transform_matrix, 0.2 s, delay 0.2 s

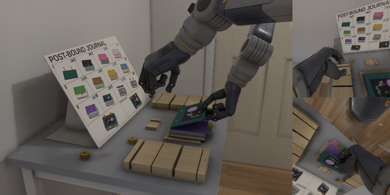R 540 -1 74, 90 2 -44, -44 -2 -90, 0, tips 14 41 124, 23 53 126, 6 54 126, -10 43 56, -22 41 51. L 630 161 191, 9 -33 -94, -95 -30 1, 26, tips 15 -26 124, 24 -67 125, 7 -67 126, -10 -41 66, -22 -39 60. Base. Camera 445 814 414, 30 -89 -34, -95 -31 -3
right matrix: 0.020 -0.438 0.899 0.540 -1.000 -0.016 0.015 -0.001 0.007 -0.899 -0.438 0.074; gripper: 0.000; thumb: 0.014 0.041 0.124; index: 0.023 0.053 0.126; middle: 0.006 0.054 0.126; ring: -0.010 0.043 0.056; little: -0.022 0.041 0.051
left matrix: 0.288 -0.953 0.091 0.630 -0.895 -0.302 -0.329 0.161 0.341 0.013 -0.940 0.191; gripper: 0.026; thumb: 0.015 -0.026 0.124; index: 0.024 -0.067 0.125; middle: 0.007 -0.067 0.126; ring: -0.010 -0.041 0.066; little: -0.022 -0.039 0.060
base: 0.000 0.000 0.000

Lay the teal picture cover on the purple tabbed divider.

right matrix: 0.020 -0.438 0.899 0.540 -1.000 -0.015 0.015 -0.002 0.007 -0.899 -0.438 0.072; thumb: 0.016 0.053 0.120; index: 0.022 0.046 0.123; middle: 0.006 0.048 0.123; little: -0.021 0.040 0.052
left index: 0.024 -0.068 0.125; little: -0.021 -0.039 0.060
